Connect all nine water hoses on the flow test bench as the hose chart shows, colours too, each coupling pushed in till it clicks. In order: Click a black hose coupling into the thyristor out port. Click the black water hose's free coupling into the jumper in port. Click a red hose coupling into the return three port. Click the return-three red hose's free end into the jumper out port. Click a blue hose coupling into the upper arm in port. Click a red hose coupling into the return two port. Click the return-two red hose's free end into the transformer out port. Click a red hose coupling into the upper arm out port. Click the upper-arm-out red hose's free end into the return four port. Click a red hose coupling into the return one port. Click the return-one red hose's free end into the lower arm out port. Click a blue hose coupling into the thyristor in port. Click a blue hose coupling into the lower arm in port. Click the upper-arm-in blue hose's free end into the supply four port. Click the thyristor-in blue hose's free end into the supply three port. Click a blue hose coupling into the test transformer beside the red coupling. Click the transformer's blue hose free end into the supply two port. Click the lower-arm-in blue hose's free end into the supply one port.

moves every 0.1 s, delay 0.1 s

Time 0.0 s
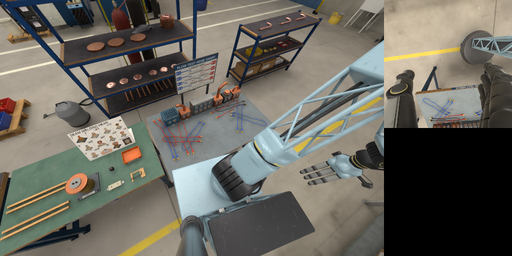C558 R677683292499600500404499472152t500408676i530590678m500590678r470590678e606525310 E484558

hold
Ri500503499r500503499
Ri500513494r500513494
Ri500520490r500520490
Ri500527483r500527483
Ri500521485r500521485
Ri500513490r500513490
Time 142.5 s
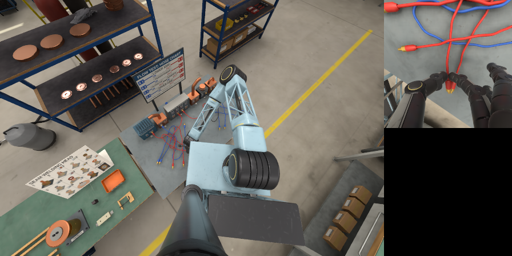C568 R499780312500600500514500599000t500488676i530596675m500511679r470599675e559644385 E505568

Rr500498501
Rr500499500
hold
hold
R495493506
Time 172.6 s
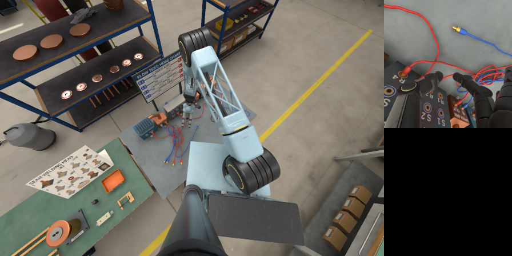C568 R490768389491599487496486401021t500477676i530625657m500521678r470624657e502588370 E505568

R487500456504464498500
R488500456504464499500
R487500456504464499500e476494482
R487500456504465500500e478495483
R487500455504465501500
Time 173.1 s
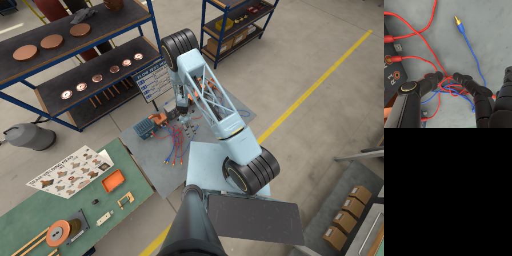C568 R483769365501600492562493422021t500477676i530625657m500521678r470624657e485584358 E505568

R488500455504465501500e489498491
R488500455504465502500
R486500449503469502500
R483500441502476501500e485506491
R481500436501486501500e477507485
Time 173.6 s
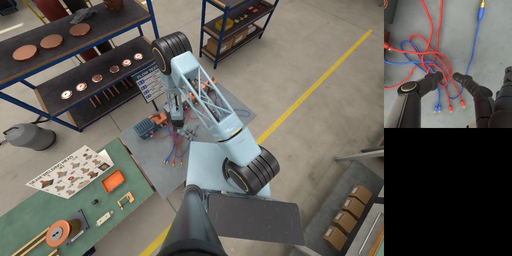C568 R477768344501600499594499466021t500477676i530625657m500521678r470624657e482584356 E505568

R481500433e472509480
R481500433e470510477
R481500433e469512474
R480502433e467515471
R481507433e466520470
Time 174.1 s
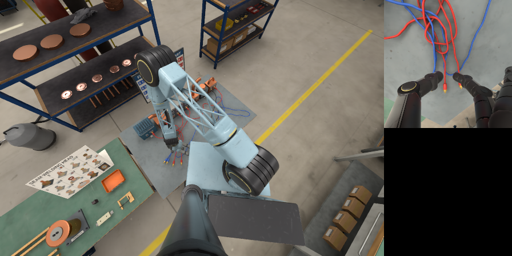C568 R467768311500600500597500477021t500477676i530625657m500521678r470624657e467589345 E505568

R483517441e468531472
R486528453e473539479
R492534470e482542489
R496532487e492537499
R499521498e499524504
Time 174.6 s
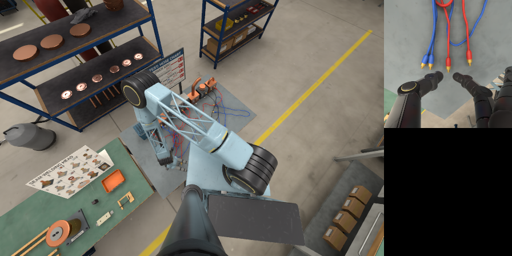C568 R459779284500600500597500477021t500477676i530625657m500522678r470625657e452605332 E505568

Re501510503
R501501500
hold
Rm500498499
R502501508500499500500t500501500
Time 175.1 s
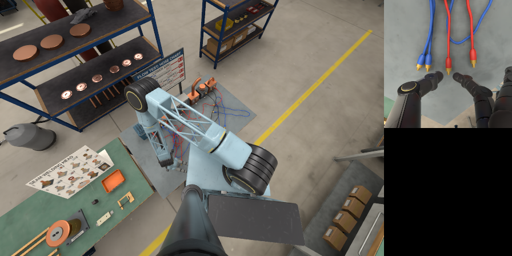C568 R459784283500600500597500477021t500477676i530625657m500521678r470625657e452611333 E505568

R505503518500497500500t500506498i500498502m500490496r500498502
R507507526500496500500t500502500i500501500m500498500r500501500
R508511528500497500500t500503499i500499500m500497499r500500501
R506515521t500509497i500497503m500487496r500495505
R504518512500499499500t500500501i500501499m500501502r500499500
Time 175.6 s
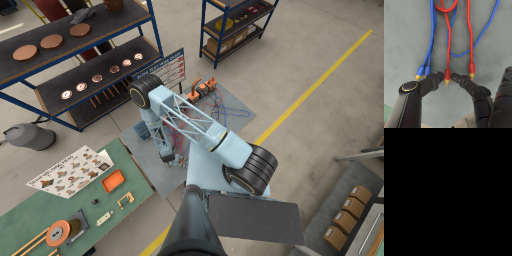C568 R461788293500600500598500482012t500480675i530622659m500515676r470625657e456613339 E505568

R502514504t500503499i500502498m500497499r500500499
R500506500500500500500t500496502i500503497m500508503r500505496
Rr500503497
Rt500495503
Rt500495503r500505496
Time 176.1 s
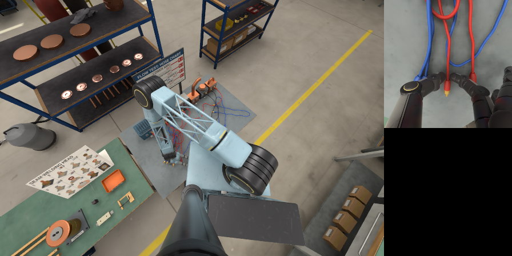C568 R462792295500600500598500482008t500483674i530624657m500515677r470620661e456616339 E505568

Rm500502501r500506495
R500501499t500500502m500497501
R501500498t500503501
R501501498t500504501m500495500
R501502498t500505500m500494500
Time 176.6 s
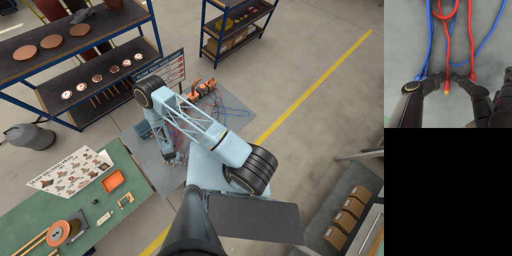C568 R462791295500600500598500482006t500485676i530625657m500514678r470624657e456616340 E505568

R502503499t500505500m500494500
R502503499t500506500m500494500
Rm500493499
Rt500504498m500494497
Rt500513494i500496504m500481491r500497502
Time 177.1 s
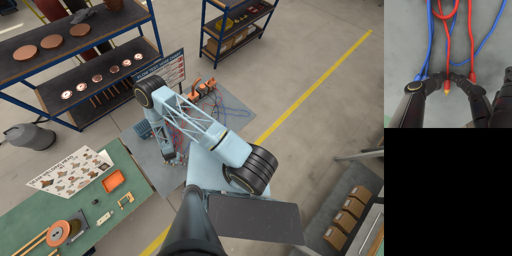C568 R462791295499600500598501482001t500486677i530625657m500511680r470625657e457616340 E505568

Rt500521490i500493506m500470484r500494505
Rt500525488i500493506m500466481r500493506
Ri500492506m500466481r500492506
R502498500i500492506r500492506
R502491501i500492506r500492506
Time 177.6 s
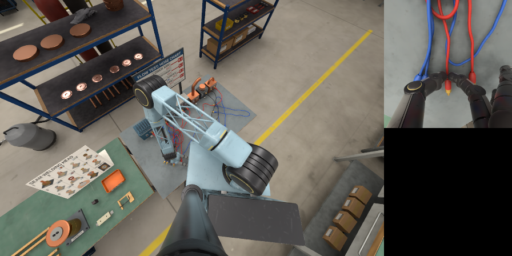C568 R462791295499600500598501482000t500486677i530617664m500509678r470617664e457616340 E505568

R501484503i500492505r500492505
R501479504i500492505r500492505
R501480504i500493504r500493504
R500482503i500493504r500493504
R500489501r500494503
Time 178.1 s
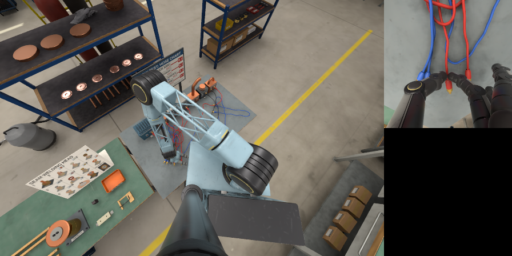C568 R463784296500600500598500482000t500486677i530605672m500509678r470605672e457608340 E505568

R500495500i500496502r500495502
Ri500497501r500496502
Rr500496502
Ri500497501
Ri500497501
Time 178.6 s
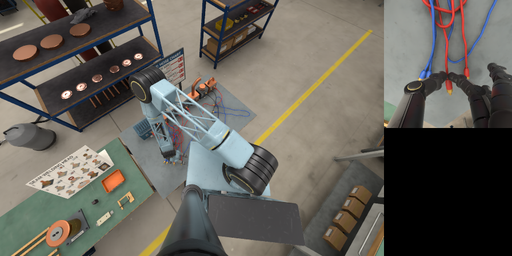C568 R463781296500600500598500482000t500486677i530598675m500509678r470596676e458604339 E505568

hold
Rr500499500
hold
R500498506500503500500
R498496516500507500500
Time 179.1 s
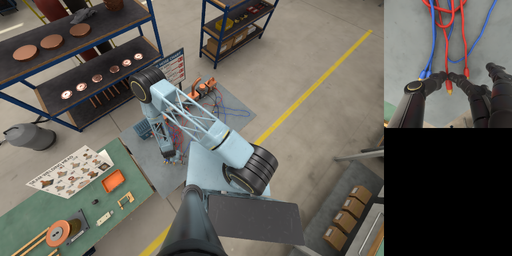C568 R463781296500600500598500482000t500486677i530595676m500509678r470594676e458604340 E505568

R497494527499516499500
R496493534499525498500
R497492537498532497500
R499493537498534497500
R500494538498535498500
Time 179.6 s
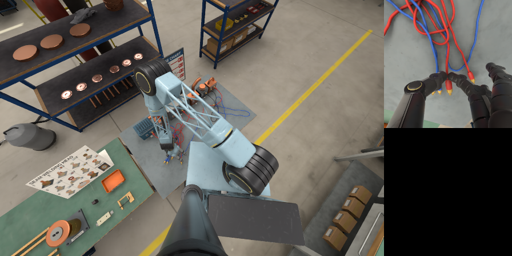C568 R462778309503600498587496451000t500486677i530595676m500509678r470594676e464599346 E505568

R502495538497535498500
R504496539497535499500
R505497539497535499500
R508498538497535499500
R509499538496534499500
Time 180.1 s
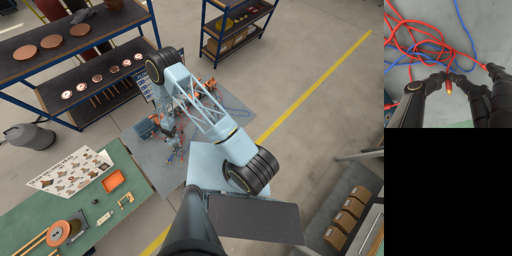C568 R463776328502600491541490409000t500486677i530595676m500509678r470594676e474593353 E505568

R510499537497534500500e479496479
R509499539497536501500
R514500542497537501500
R517501538497534501500
R514501536497534502500
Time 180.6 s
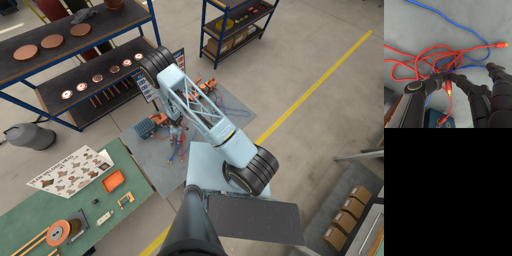C568 R468776347494599485480484403000t500486677i530595676m500509678r470594676e470592349 E505568

R513502535497535502500
R513503539498534503500
R512504541498531503500
R508507543499524502500
R500510547500512501500
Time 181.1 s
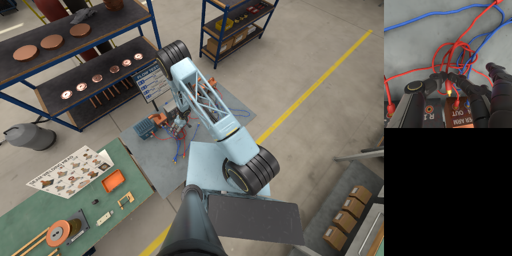C568 R475778369481597488426478436000t500486677i530595676m500508678r470594676e485596363 E505568

R493512542
R488513531
R489509518t500521490i500499500m500471484
R494504508t500519491m500474486r500499500
Rt500518491m500476487
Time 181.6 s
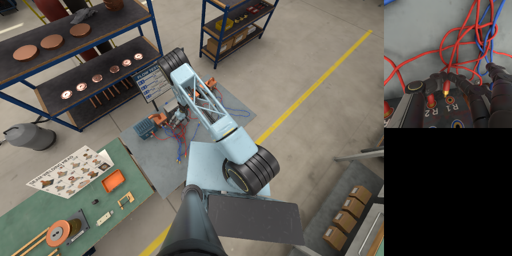C568 R472783384480597488423477441000t500487677i530594676m500507678r470594676e482604362 E505568

Rt500512495i500499501m500484493r500499501
hold
Ri500500501
Ri500501500r500500499
R500500500r500501499
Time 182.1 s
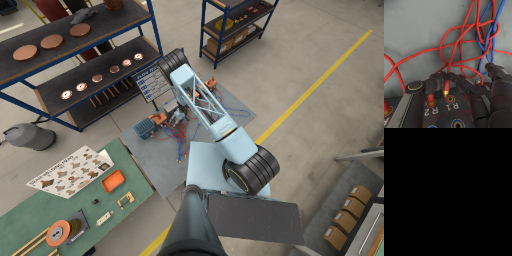C568 R471783385480597489423478440000t500487677i530594677m500508678r470593677e482604362 E505568

hold
R498501500500496501500
R496503500500492501500
R495504500500489500500
R495504500500489500500
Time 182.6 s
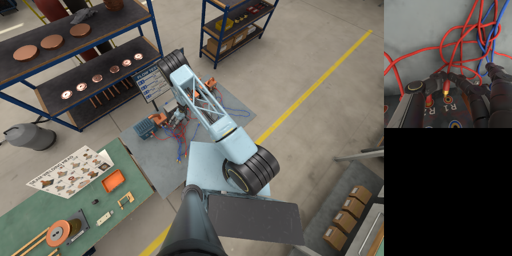C568 R470784385480597488427477435000t500487677i530594677m500508678r470594676e481605362 E505568

R496502501501493500500
hold
hold
R501500500500500500500
R500500500
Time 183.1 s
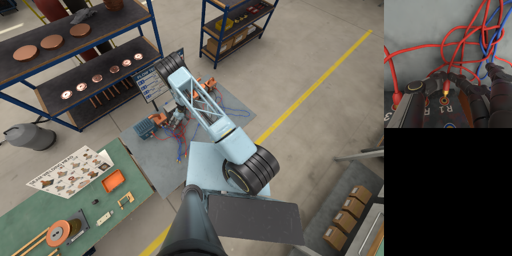C568 R469785385482597487433478429000t500487677i530594677m500508678r470594676e479607361 E505568

hold
hold
R498499504500499500500
R495498507
R494498508t500513494m500482492
R494499507t500512495m500484493
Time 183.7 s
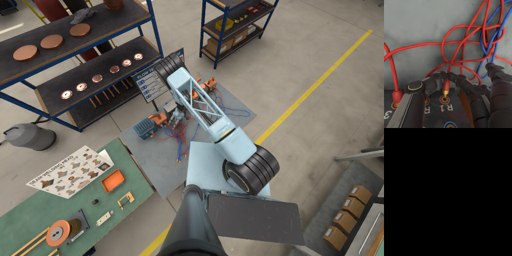C568 R468785387482597486434478429000t500487677i530594677m500508678r470594676e477607359 E505568

R496500506
R496500505
R497500503
Rt500515494m500481491
Rt500517492m500478488
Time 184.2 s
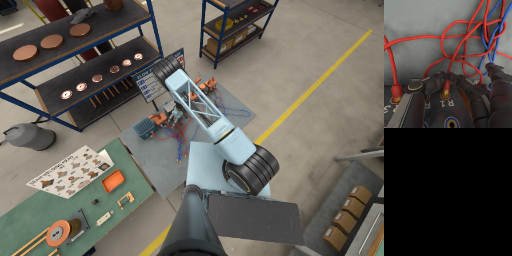C568 R466785389482597486434478429000t500487677i530594677m500508678r470594676e476609358 E505568

Rt500518491m500475487
Rt500520490m500472485
R499499501501500501500t500523488m500468481
R499497502503500503500
R499494503504501505500
R499493505504502505500
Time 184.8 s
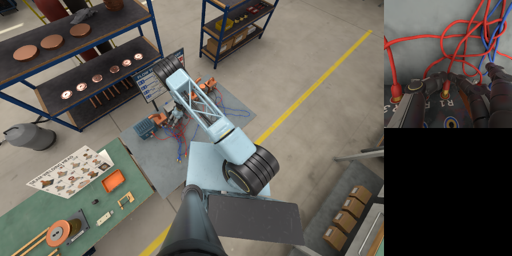C568 R466785389481597488434478428000t500487677i530594677m500507678r470594676e478608360 E505568

R497494506503501504500
R494497507502500502500
R493499507m500469482
R491499509
R490498511t500520490i500501499m500473485r500501500
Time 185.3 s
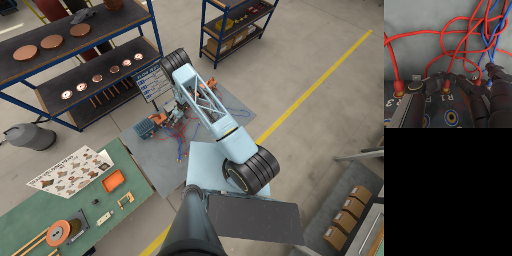C568 R465783390476597491434477428000t500488677i530594677m500507678r470594676e483605364 E505568

R491498511t500516492i500503498m500478489r500504499
Rt500513494i500506497m500483492r500506497
R499498503t500509496i500509495m500489495r500509495
R502498498t500507497i500512494m500491497r500511494
R503499498i500512493r500511493
